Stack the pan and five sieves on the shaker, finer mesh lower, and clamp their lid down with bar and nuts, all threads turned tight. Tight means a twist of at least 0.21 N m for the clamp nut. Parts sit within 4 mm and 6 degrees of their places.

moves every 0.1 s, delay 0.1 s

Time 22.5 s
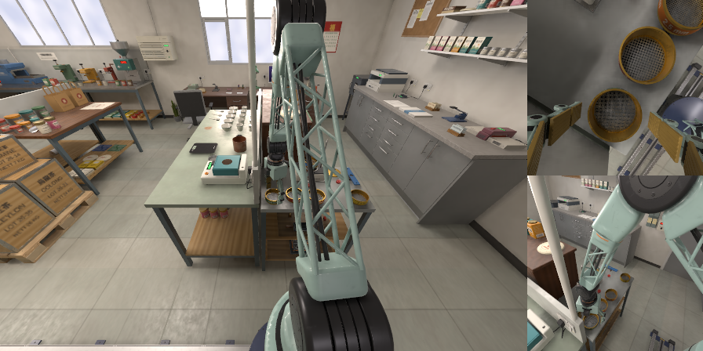C539 R515692439500600500542500409136e519499394

hold
R500500500500500500460
R500500500500500500460
R500500500500500500460
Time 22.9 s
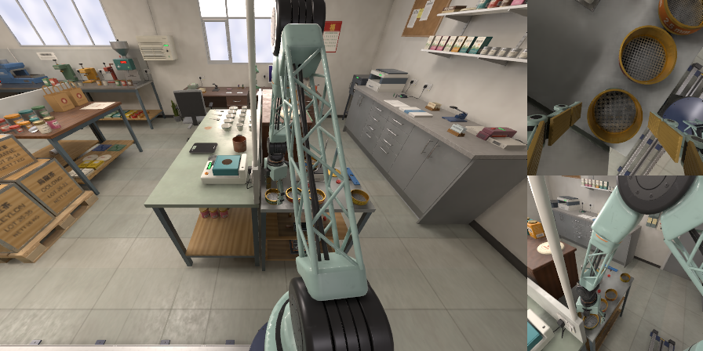C539 R515692439500600500542500409132e519499394

R500500500500500500468
hold
hold
hold
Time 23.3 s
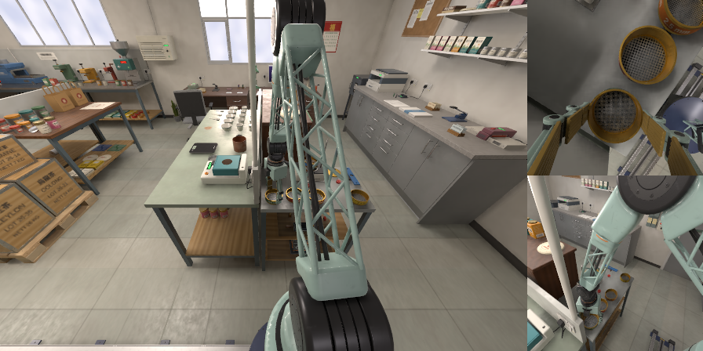C539 R515692439500600500542500409104e519499394

hold
R501488500
R502475501
R506460502
R512454504
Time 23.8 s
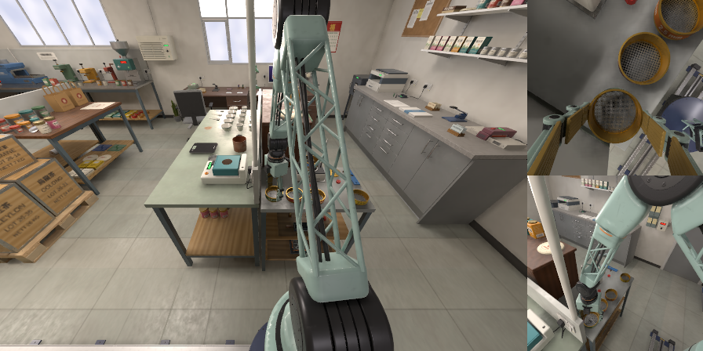C539 R516682440500600501542501409104e521491388

R521452506
R529456509
R536464513
R543471515
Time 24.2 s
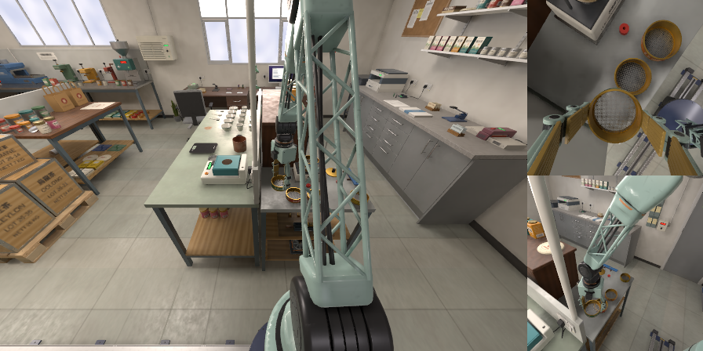C539 R526665443499600500542500409104e527482379

R548480516
R550487517
R551491519
R550494521
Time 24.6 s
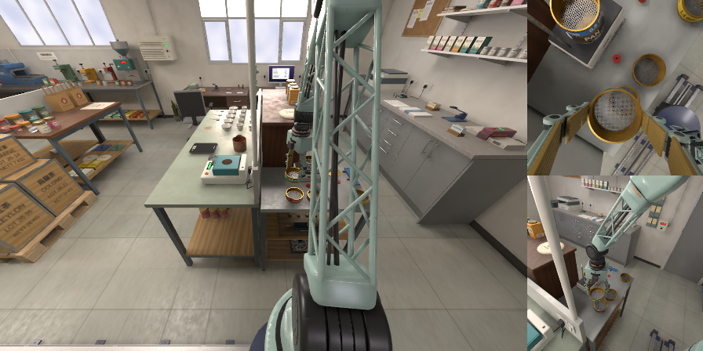C539 R549656451498600499542500409104e542481376

R548496526
R544497531
R539497538
R534498542
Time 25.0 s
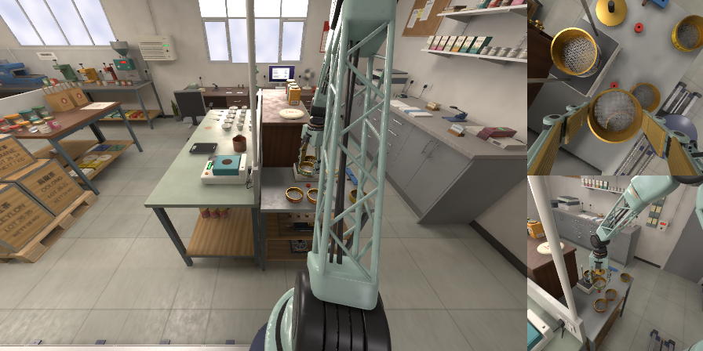C539 R569654464498600498542499409104e553487382

R527499547
R520499550
R514499552
R509500550
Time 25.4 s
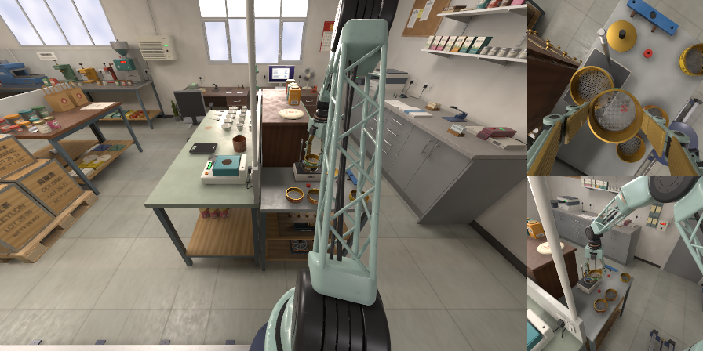C539 R579653485499600497542498409104e558500393

R504501540
R500501528
R499501515
hold
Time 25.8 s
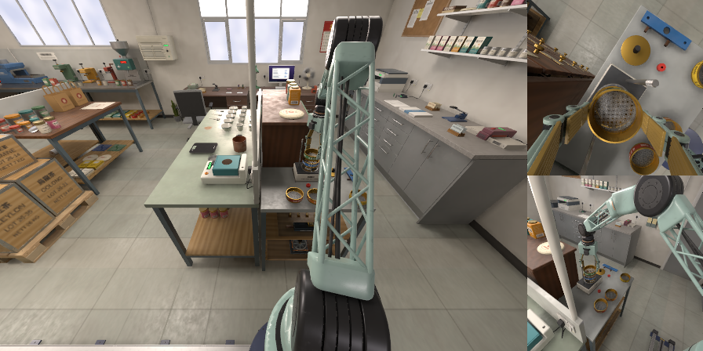C539 R580653497500600498542499409104e559508399

hold
hold
hold
R499500500
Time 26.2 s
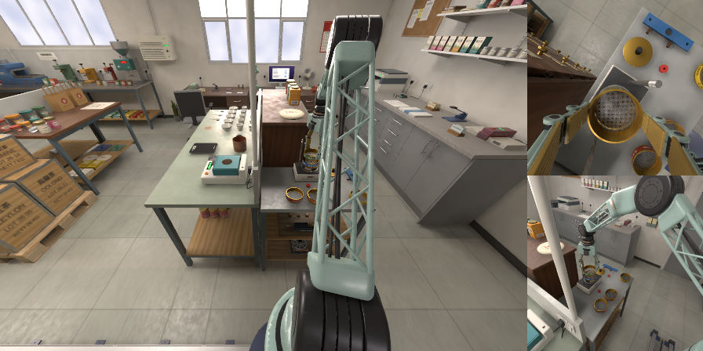C539 R580653498500600500542500409104e559507399

hold
R499500500
hold
hold
hold
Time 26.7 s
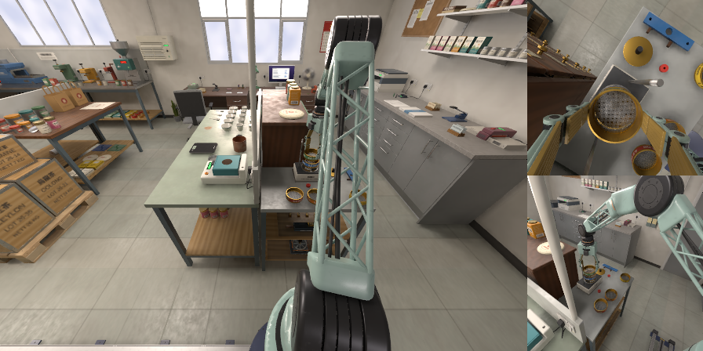C539 R580653498500600500542500409104e558508399

R500506500
R500512500
R500513501
R500508500
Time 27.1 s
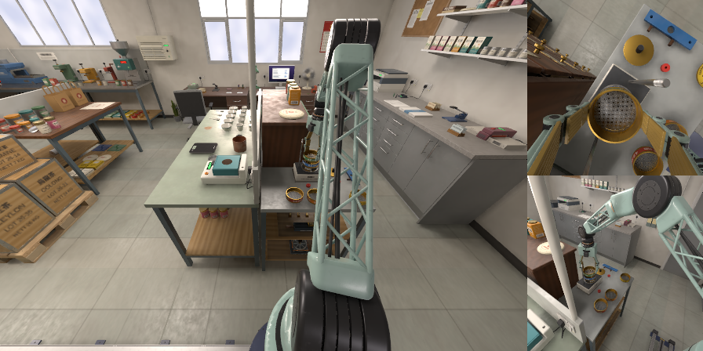C539 R580657498500600499542500409104e559509400

R500506500
R500506500
R500504500
hold
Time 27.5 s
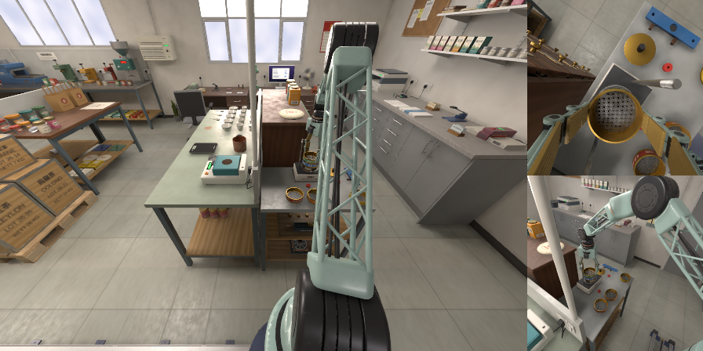C539 R580660498500600500542500409104e559511401

hold
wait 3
R501500500
hold
hold
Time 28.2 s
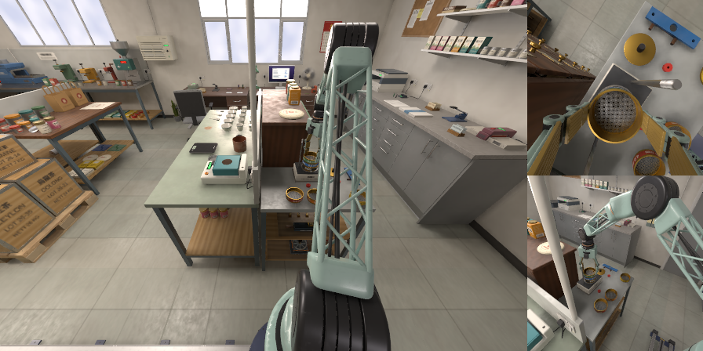C539 R580660498500600500542500409104e559511401

hold
R500501500500500500519
hold
hold
hold
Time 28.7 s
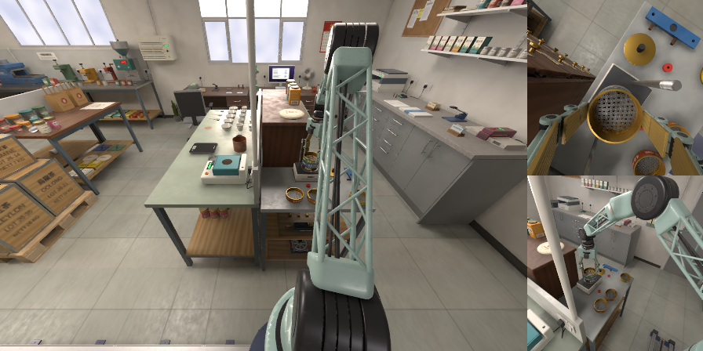C539 R580660498500600500542500409123e559511401

hold
hold
R500498500
R500489499
R500478497
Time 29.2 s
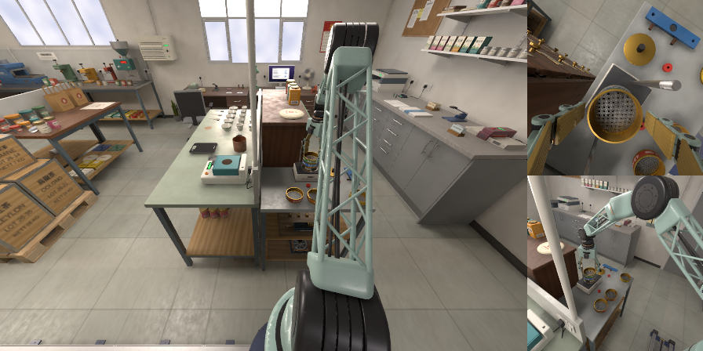C539 R580658498500600500542500409124e559510400

R500469491
R500468484
R502477475500500500500
R505490469
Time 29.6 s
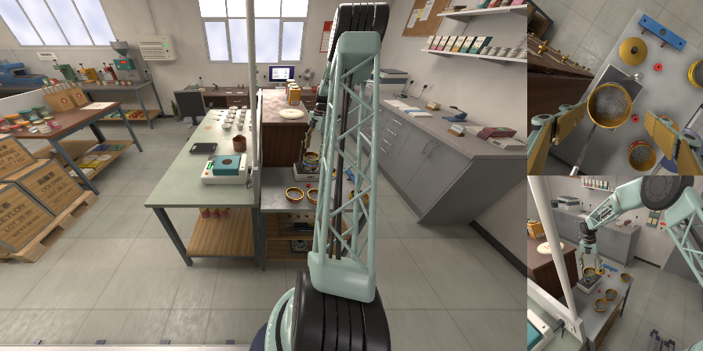C539 R580646491500600501542501409124e558499392

R515502465
R526508464499500500503
R534511465
R537513468498500501506
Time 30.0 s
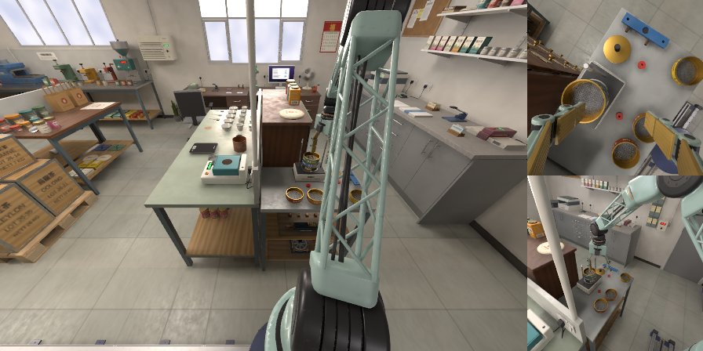C539 R588648477500600502543501410124e561493386

R539514470
R540515471499500499503
R540514471499500499500
R540514473
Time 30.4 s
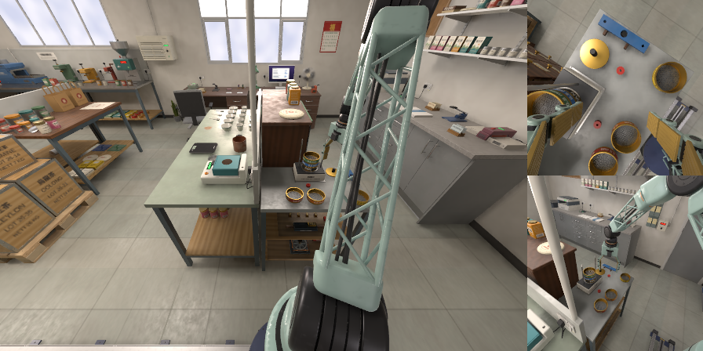C539 R608655462499600501543501410133e575492380

R541515474
R540516473
R539517474
R539520475499501499503
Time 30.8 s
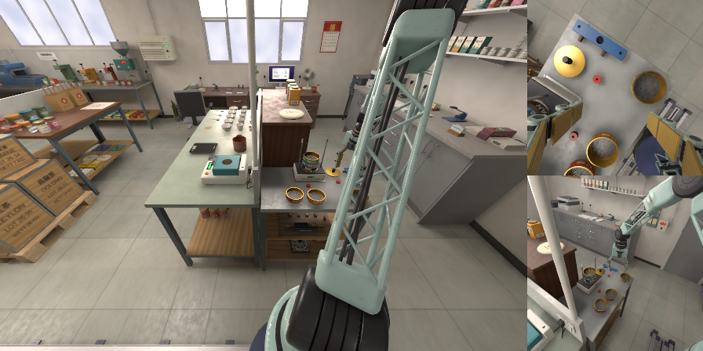C539 R625662451499600501543501410133e587494376

R538523475
R536526477
R531530480
R524532484500500498500
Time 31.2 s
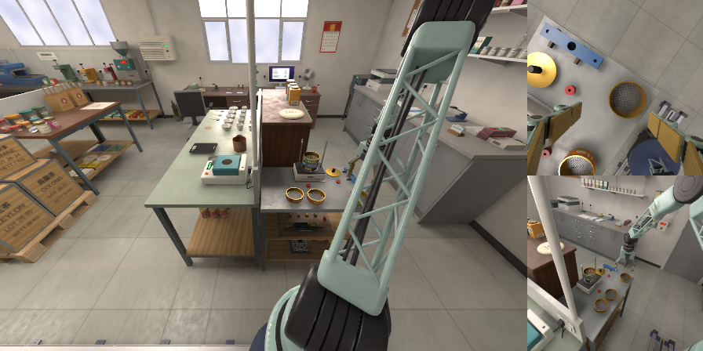C539 R639672441498600500542501409136e597498375

R515529490
R506521496
R501511499
hold
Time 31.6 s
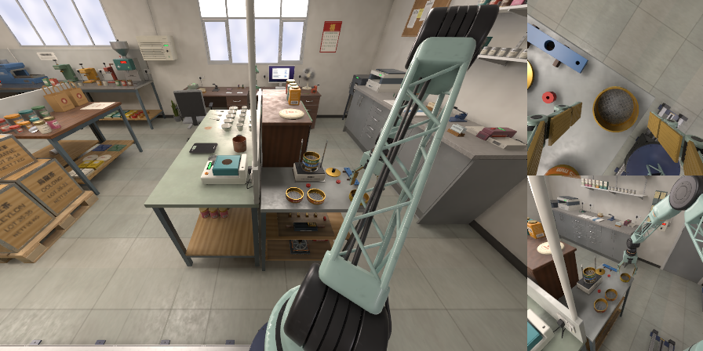C539 R645683437499600500542500409136e604505377

hold
hold
R501511500
R501520500
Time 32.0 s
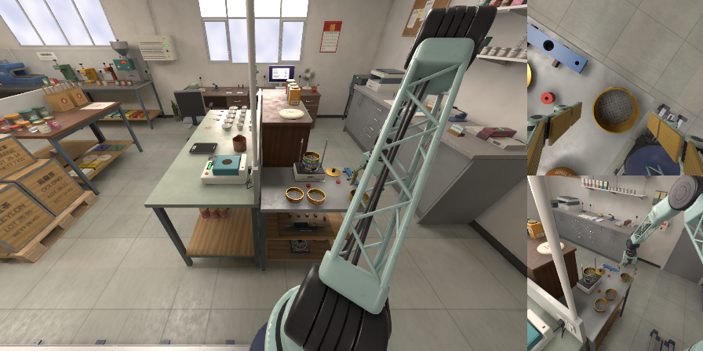C539 R645684438500600500542500409136e604505378

R500522500
R500516500
R500508500
R500503500
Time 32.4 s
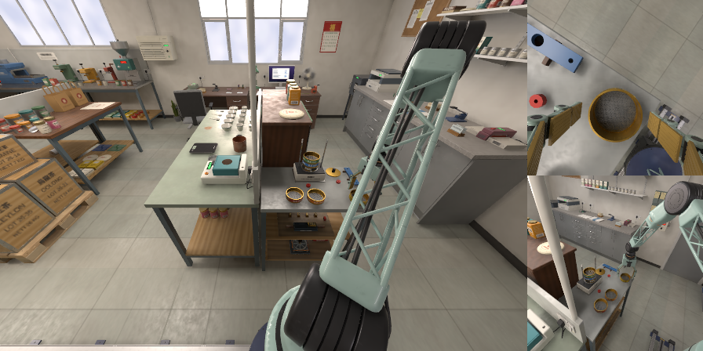C539 R645692438500600500542500409136e606511381

hold
R500500500500500500460
R500501500500500500460
R500500500500500500460
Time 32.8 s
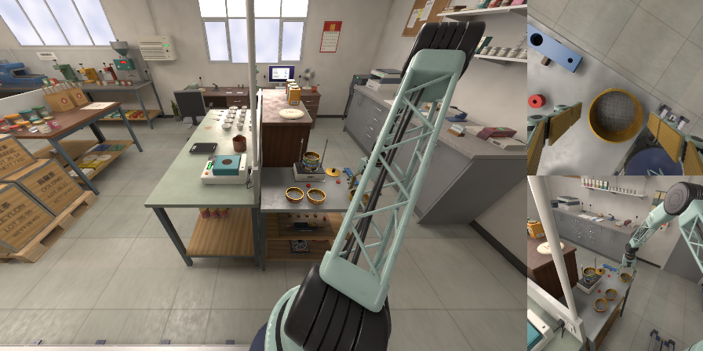C539 R645692437500600500542500409136e606511381

R500500500500500500461
hold
hold
hold
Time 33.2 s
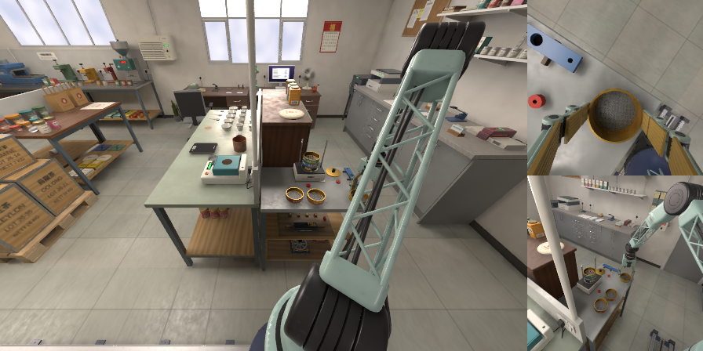C539 R645692438500600500542500409106e606511381

hold
R500489500
R499477500
R497463501
R495455504
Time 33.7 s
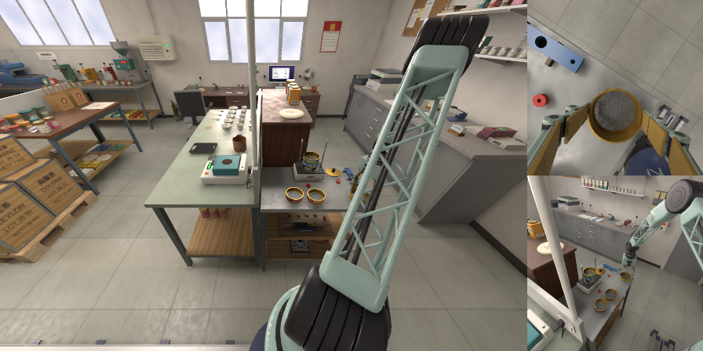C539 R645687438500600500542500409106e605508379

R490451506
R486452508
R481455512
R477458515
